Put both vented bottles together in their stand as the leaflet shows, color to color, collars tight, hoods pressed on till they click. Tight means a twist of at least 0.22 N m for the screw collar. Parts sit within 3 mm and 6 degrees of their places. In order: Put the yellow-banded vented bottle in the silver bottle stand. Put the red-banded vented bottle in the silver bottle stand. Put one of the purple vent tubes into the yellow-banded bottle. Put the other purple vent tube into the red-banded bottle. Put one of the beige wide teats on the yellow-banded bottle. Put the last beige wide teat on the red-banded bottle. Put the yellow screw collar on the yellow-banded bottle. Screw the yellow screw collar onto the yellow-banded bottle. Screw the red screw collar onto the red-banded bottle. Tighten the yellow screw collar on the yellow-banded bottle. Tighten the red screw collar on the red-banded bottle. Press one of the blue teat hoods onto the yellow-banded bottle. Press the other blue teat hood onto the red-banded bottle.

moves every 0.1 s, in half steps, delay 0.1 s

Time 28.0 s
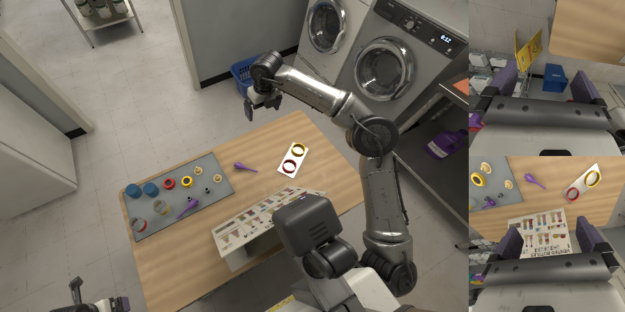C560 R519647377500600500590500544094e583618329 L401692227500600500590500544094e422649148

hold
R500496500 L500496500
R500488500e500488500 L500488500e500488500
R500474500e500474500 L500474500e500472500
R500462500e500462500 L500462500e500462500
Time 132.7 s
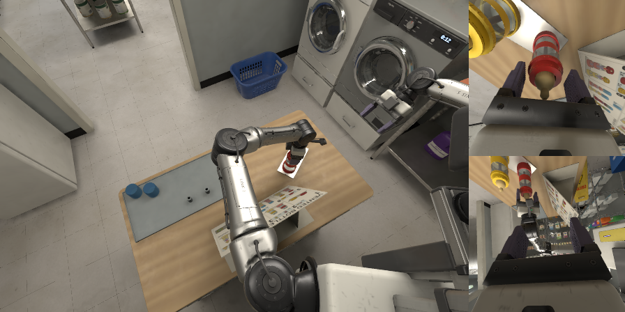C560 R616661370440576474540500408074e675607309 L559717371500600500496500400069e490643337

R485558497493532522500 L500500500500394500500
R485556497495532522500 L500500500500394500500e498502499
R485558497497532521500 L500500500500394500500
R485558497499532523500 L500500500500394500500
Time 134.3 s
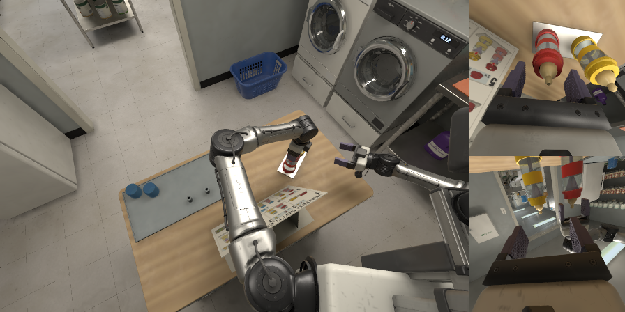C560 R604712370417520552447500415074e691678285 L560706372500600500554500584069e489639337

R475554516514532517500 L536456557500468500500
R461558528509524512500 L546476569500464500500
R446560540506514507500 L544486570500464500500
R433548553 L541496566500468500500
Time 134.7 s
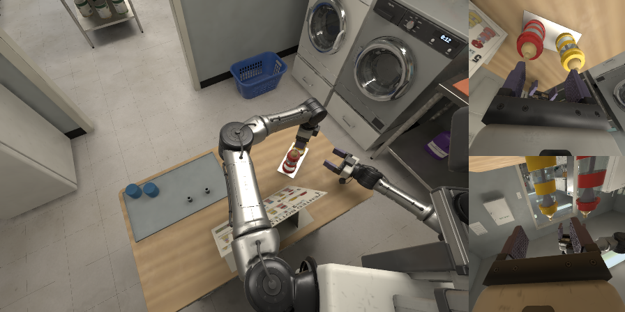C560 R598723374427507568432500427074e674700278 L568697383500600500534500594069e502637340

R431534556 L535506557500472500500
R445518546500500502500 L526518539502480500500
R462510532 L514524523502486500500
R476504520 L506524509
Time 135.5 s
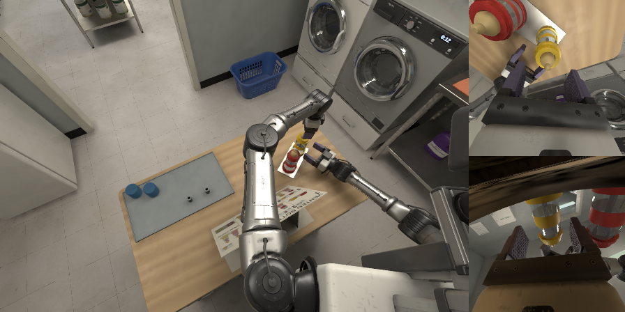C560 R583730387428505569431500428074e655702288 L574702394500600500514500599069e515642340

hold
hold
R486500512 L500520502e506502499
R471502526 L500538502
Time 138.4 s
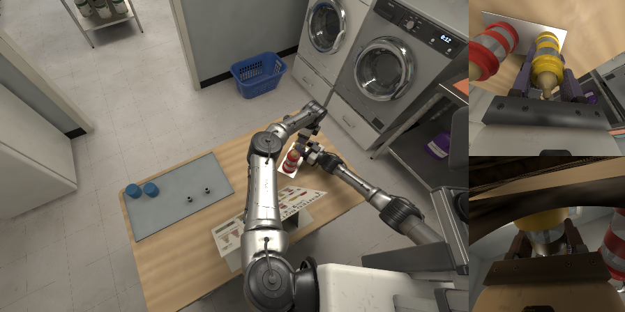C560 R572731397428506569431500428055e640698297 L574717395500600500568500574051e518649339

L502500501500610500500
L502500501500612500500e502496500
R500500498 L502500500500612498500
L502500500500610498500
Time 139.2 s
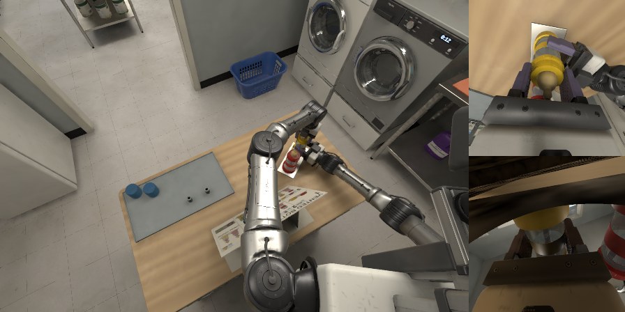C560 R572731397428506569431499428055e640698297 L574717395500600500572500430051e519650338

L500500500500612498500
L502500501500610500500
L502500500500610500500
L502500500500610498500e500496500
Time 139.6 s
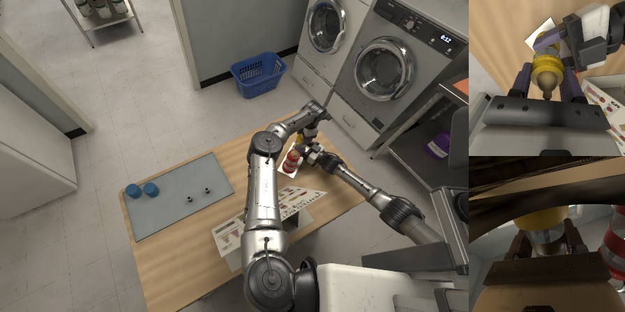C560 R572731396428505569431499428055e640698297 L574717395500600500500500400051e519650338

L502500500500610498500
L502500501500610500500
R498500500 L502500500500610500500
L502500500500610500500e500498500
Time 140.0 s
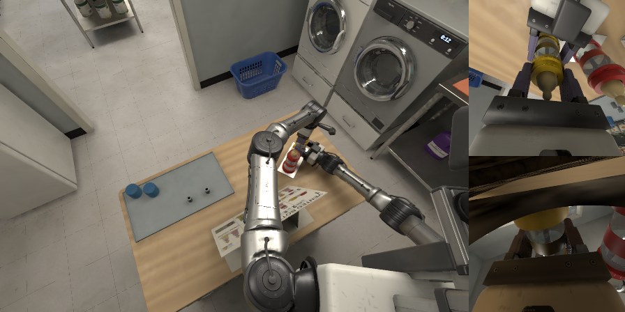C560 R572731396428505569431499428055e640698297 L574717395499600499428499431051e519650338

L502500500500606498500
L502500500500590500500
L502500500500572500500
L502500500500560500500
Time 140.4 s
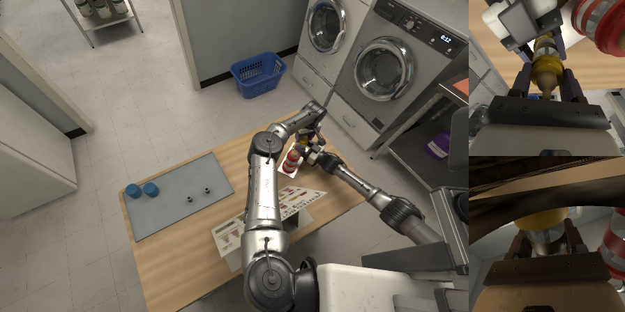C560 R572731396428505569431500428055e640698297 L574717395499600500400499493051e519650338

L500500500500554498500e500494502
L500500500500536500500
hold
hold
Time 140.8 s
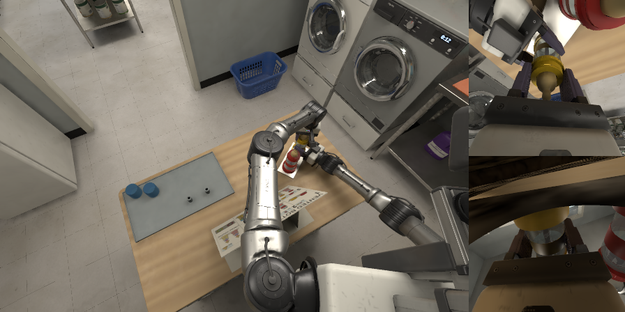C560 R572731397429506570430500429055e640698296 L574717395499600500403500523051e519649339

R498500500502496500519 L502500500500502500518
hold
hold
hold
L500500500
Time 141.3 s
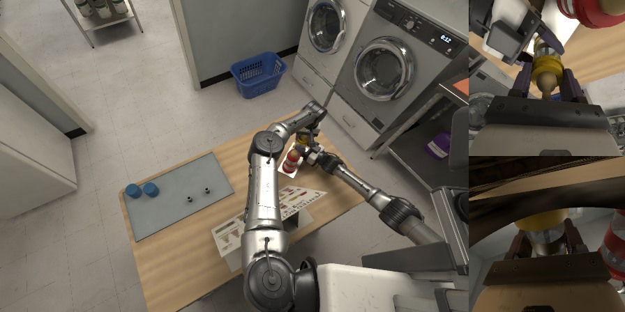C560 R572731396428505569431500428063e639698297 L574717395499600500403499524055e519649339

hold
hold
hold
R503500497 L500500500500494500500
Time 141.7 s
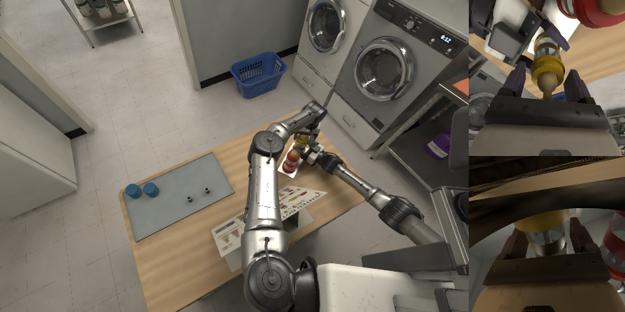C560 R572731397428505569431500427074e639698297 L574717395499600500403500524069e519649339

R515498484 L500500500500458500500
R532498470 L500500500500420500500
R550498451 L500500500500400500500
R556498435 L500500500500396500500e498498500
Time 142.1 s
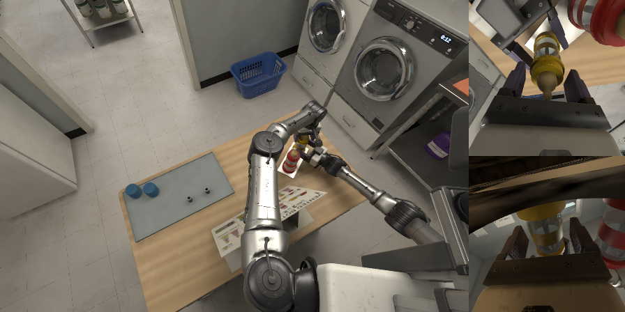C560 R578731391428505569431500428074e649701292 L574717395500600500403499477069e519650338

R540496418500500500500 L500500500500394500500
R513496408 L500500500500394500500
R479498406 L500500498500396500500e500498500
R458502411 L498502499500396500500
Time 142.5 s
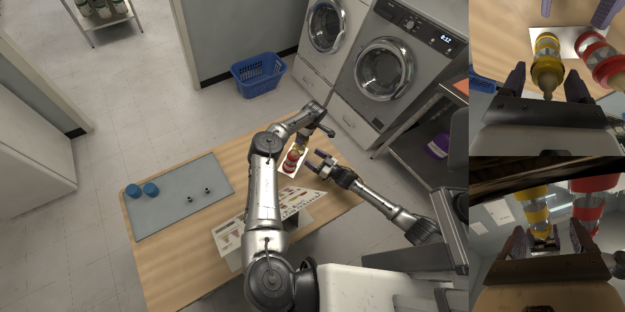C560 R581730372428506569431500428074e662707277 L574717395500600500446500416069e519650339

R448500430 L500500500500396500500
R451500452 L500500500500396500500
R460500479 L500500502500396500500e500496500
R468502497 L500500502500396500500
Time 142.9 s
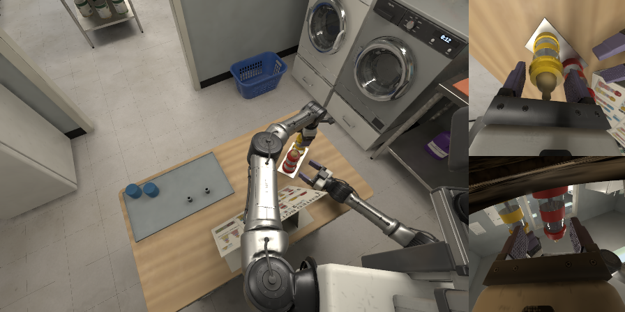C560 R572730361428505569431500428074e658713269 L574717394500600500518500402069e519650338

R477502508 L500498502500396500500
R485500508 L500500500500396500500
R493500506 L500500498500394500500e498498500
R497500505 L500500500500394500500
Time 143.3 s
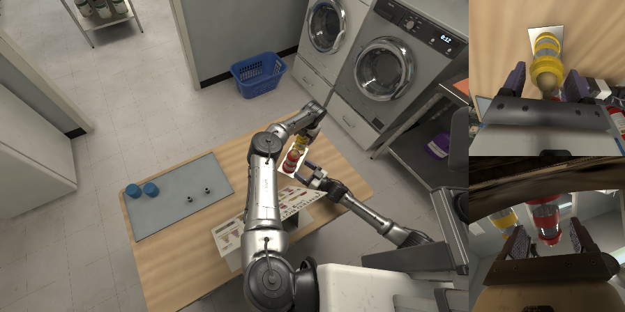C560 R568730363428505569431500428074e655713270 L574717395500600500575500434069e519650338

R497500503 L500498500500396500500
L500502500500396500500e500498500
L500500500500396500500
L502498500500396500500
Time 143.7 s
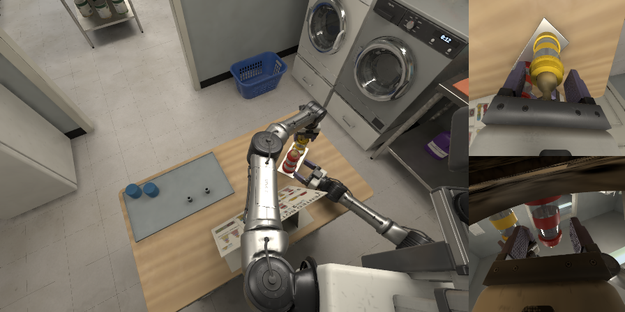C560 R568731363428505569431500428074e654713271 L574717395500600500600500504069e519650338

L500500500500396500500
L500498500500402500500e500496500
L500478500500438500500
L500452500500476500500
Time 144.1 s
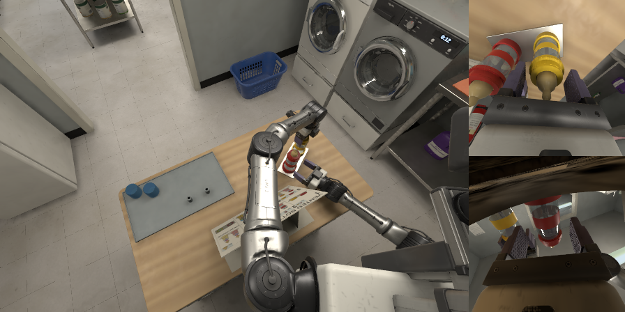C560 R568730363428505569431500428074e654713271 L574715395500600500572500570069e518649339

L497426497500492500500
R500500500 L493414489500492500500
L477428466500480500500e437450503
L463454441500468500500e416460500
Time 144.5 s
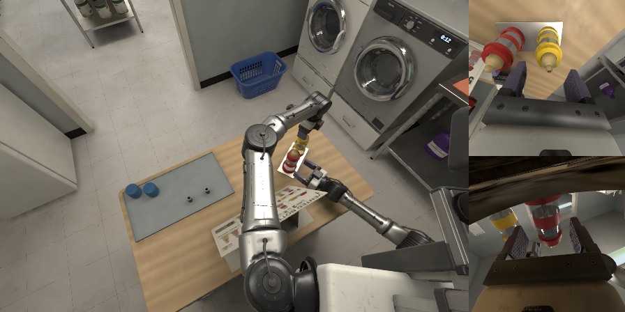C560 R568730363428505569431500427074e654713271 L573701393500600501567500574069e514642340

L456476428500464500500e412474495
L455490426498464499500e420488491
L461498433498466499500
L463510441498470500500
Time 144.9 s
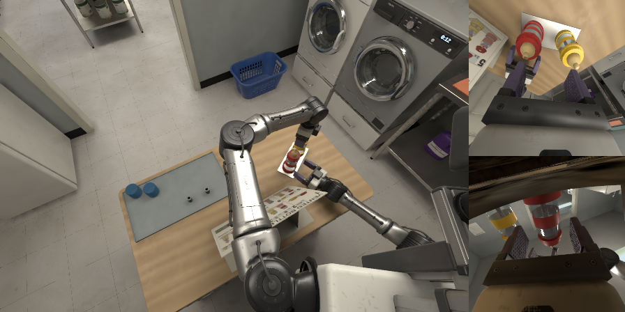C560 R568730363428505569431500428074e654713271 L563696377500600501543499590069e493636338

L475518457498478500500
L486524477498486500500
L496522491500494500500
L498518499500498500500
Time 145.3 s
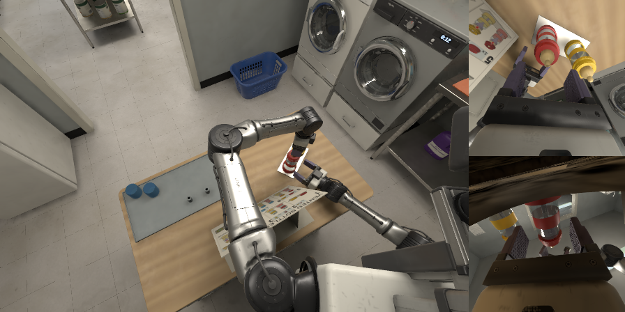C560 R568730363428505569431500428074e654713271 L560700371500600500532500595069e488638337

L500514498
L500510500
hold
hold
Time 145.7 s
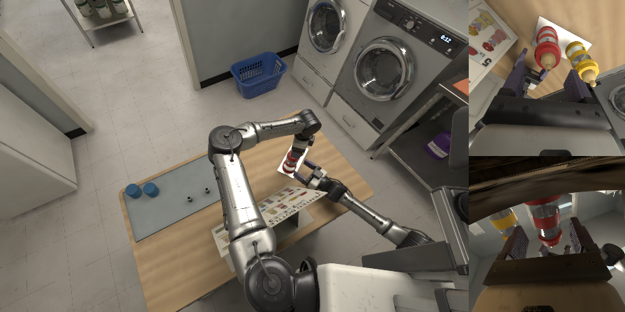C560 R568730363428505569431500428074e654713271 L560702371500600500532500595069e488639337

hold
R487500513 L500518502
R474502527 L500538502
R463502536 L500550502
R463502534 L500550500e508522500
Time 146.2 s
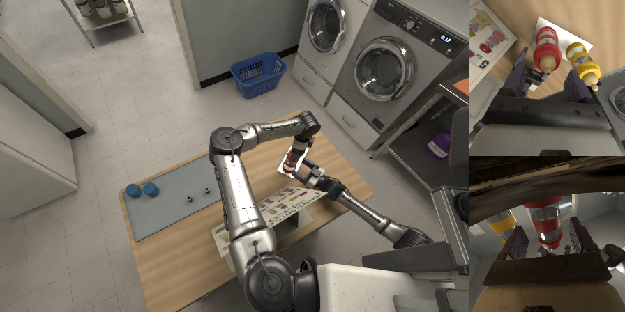C560 R564731367428505569431500427074e649712275 L560707371500600500532500595069e489643337

R468502530 L500546498e511518502
R475502525 L500536500
R487500513 L500520500
hold
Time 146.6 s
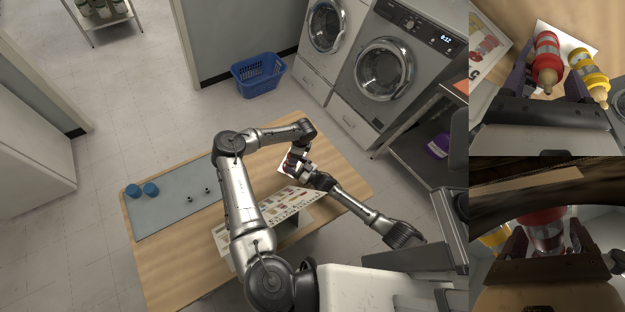C560 R558731372428505569431500427074e643711279 L560716371500600500532500595069e490645337

hold
R500500500500500500460 L500500500500500500460
R500500500500500500460 L500498500500500500460
R500500500500500500460 L500500500500500500460
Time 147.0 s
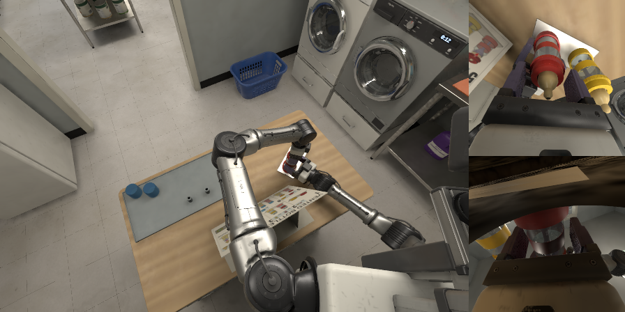C560 R558731373428505569431500427074e642711280 L560716371500600500532500595069e490646336

L500500500500500500460
R500500500500500500460 L500500500500500500460
R500500500500500500460 L500500500500500500490
R498500500500500500490 L500500500500500500490
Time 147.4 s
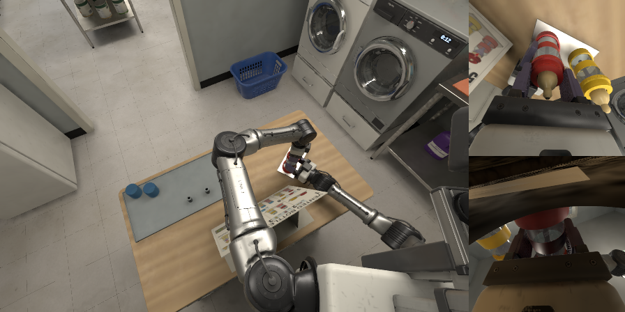C560 R558731373428505569431500428055e642711280 L560716371500600500532500595051e490646336

R498500500500500500490 L500500500500500500490
R500500500500500500490
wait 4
L500500500500544500500
L500500500500588500500
L500500500500610500500e505492503
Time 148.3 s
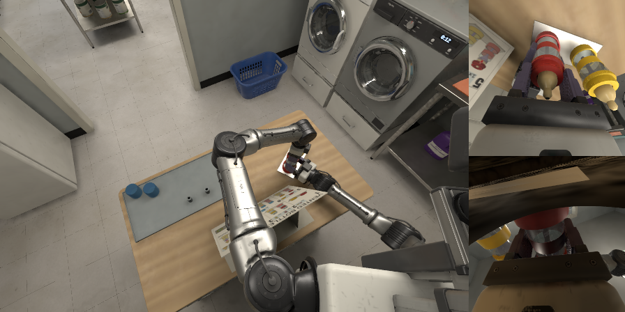C560 R558731373428505569431500428055e642711280 L560716371500600500559500581051e490646336

L500500502500610500500
L500500502500610500500
L500500500500612500500e502496501
L500500500500612500500
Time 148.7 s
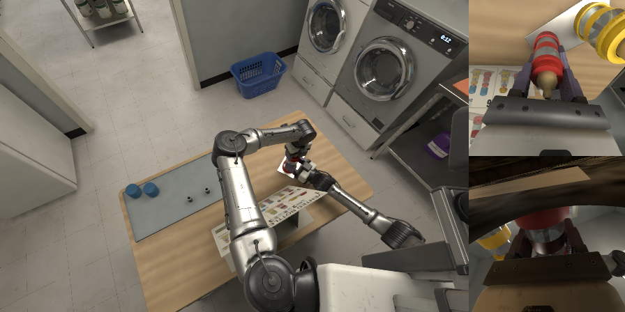C560 R558731373428505569431500428055e642711280 L560717371500600500597500523051e490645337

L502500501500610500500
L502500501500610500500e502492501
L502500500500610498500
L502500500500612498500
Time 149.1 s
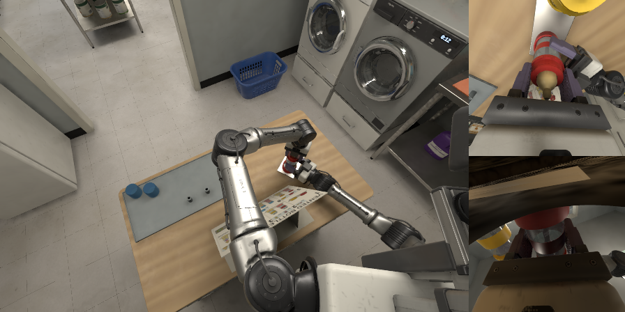C560 R558731373428505569431500428055e642711279 L560717371500600500584500446051e491644337

L502500500500612500500e502494501
L502500500500612500500
L502500500500610500500
L502500500500610500500e500494500
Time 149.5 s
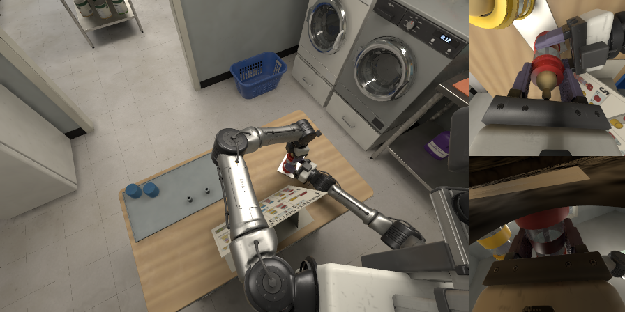C560 R558731373428505569431500428055e643711279 L560717371500600500519500402051e491643337

L502500500500612500500
L502500500500612500500
L502500500500612500500e502492501
L502500500500610500500
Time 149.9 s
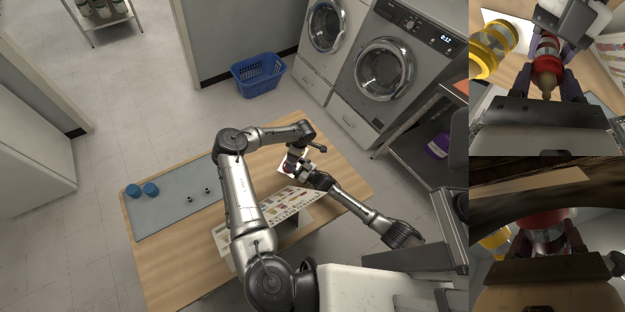C560 R558731373428505569431500428055e643712279 L560717371500600500435500424051e491642337

L502500500498610500500
R498500500 L502500500500610500500
L502500500500608500500e504498501
L501500498500590500500
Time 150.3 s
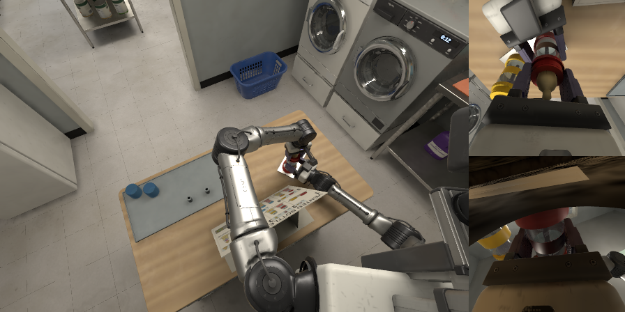C560 R558731373428505569431500428055e642711279 L560717371500600500400500493051e491642337

L502500500500572500500
L501502498500560500500
L501500498500554500500e502496501
L500500500500534500500
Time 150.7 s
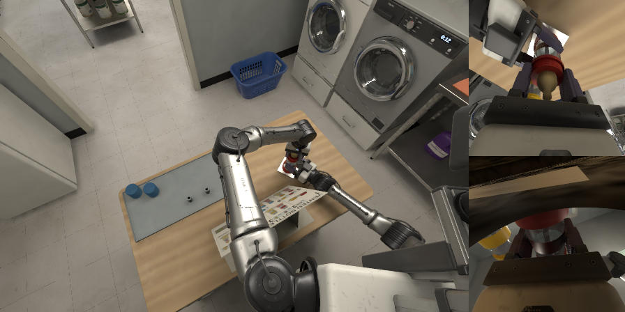C560 R558731373428505569431500428055e642711279 L560717371500600500408499538051e492641337

hold
hold
hold
R498500500500498500519 L502500500500504500518
hold
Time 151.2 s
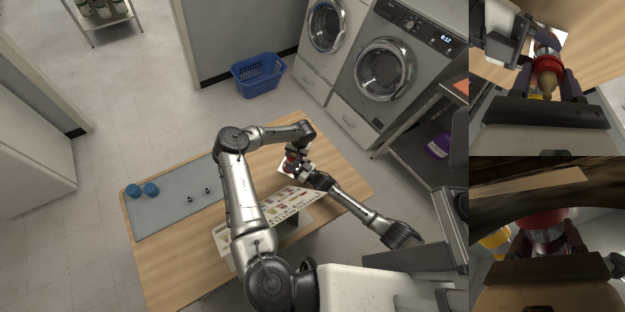C560 R558731373429505570430500429055e641712278 L560717371500600500410499543051e492641338

hold
L500500498
hold
hold
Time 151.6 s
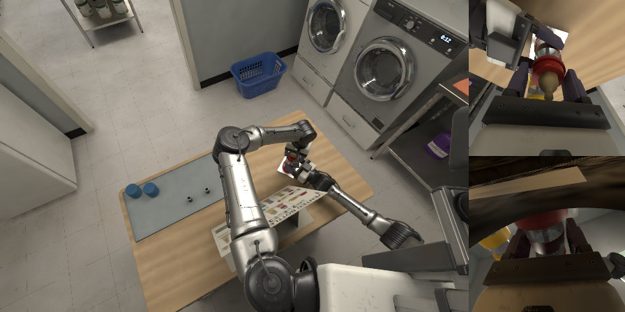C560 R558731373428505569430500428071e641711279 L560717371500600500410500544069e492641337

hold
hold
R505500497 L500496500
R523500478 L500482500
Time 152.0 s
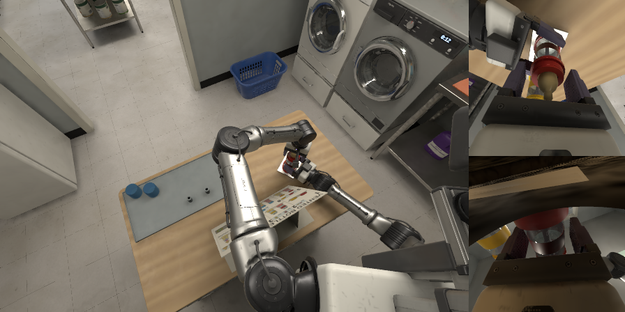C560 R558731373428505569431500428074e642711279 L560717371500600500410500544069e492641337

R545496456 L500464500
R565488437 L502442500
R572474431 L502426500
R567450438 L500420502e490454500
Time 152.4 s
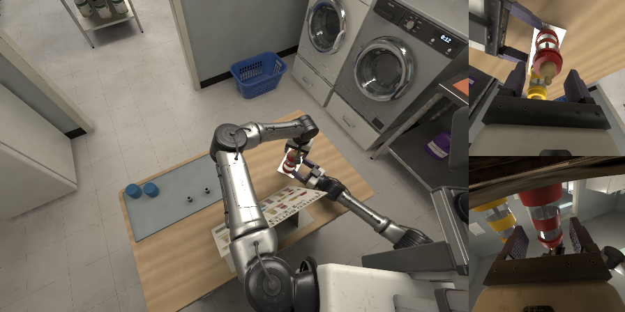C560 R570728361428505569431500428074e657713269 L560706371500600501410500544069e490635337

R555426447e555490482 L500428500498492500500e493454498
R545410458e581468486 L500454500498454500500e496470499
R543392455500498500500e587456493 L498484500500414500500e498488500
R545390458e580452499 L502500500500394500500e500496500
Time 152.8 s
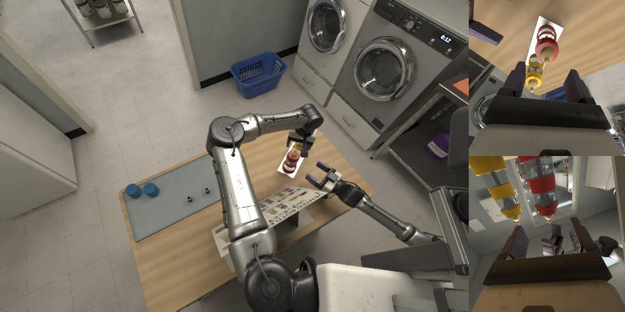C560 R580711351428505569431500428074e675707265 L560696371500600500401500514069e488629337

R537400466e564456501 L502502500500390500500
R532404470e558456502 L498498500500390500500
R530414472e550458502 L500500500500398500500
R518448481e529474501 L500500500500434500500
